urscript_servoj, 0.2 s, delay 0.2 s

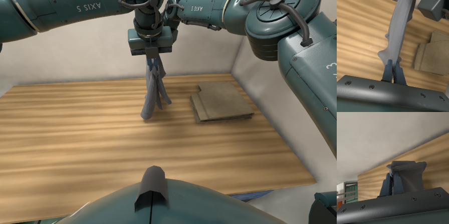R joints 109 -1 -132 36 -33 39 29, 738 8 1094, 57 43 -70, 4 -86 -51, 6. L joints 109 13 -93 81 -90 86 72, 538 5 1097, 34 -1 -94, 5 -100 3, 6. Torso joints 393. Base. Head -5 46. Camera 109 -7 1322, 69 -6 -72, -9 -100 0
servoj([1.9077, -0.0228, -2.3061, 0.6298, -0.5744, 0.6819, 0.5065]) # right
rq_move(240) # right
servoj([1.8967, 0.2224, -1.6199, 1.4136, -1.5757, 1.5092, 1.2522]) # left
rq_move(241) # left
set_torso([0.393])
set_base([0.000, 0.000, 0.0000])
set_head([-0.0874, 0.8043])

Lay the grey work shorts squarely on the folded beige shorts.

servoj([1.9097, -0.0203, -2.3063, 0.6362, -0.5753, 0.6753, 0.5067]) # right
rq_move(243) # right
servoj([1.8981, 0.2219, -1.6193, 1.4142, -1.5743, 1.5112, 1.2551]) # left
rq_move(245) # left
set_base([0.001, -0.018, 0.0003])
set_head([-0.0882, 0.8054])
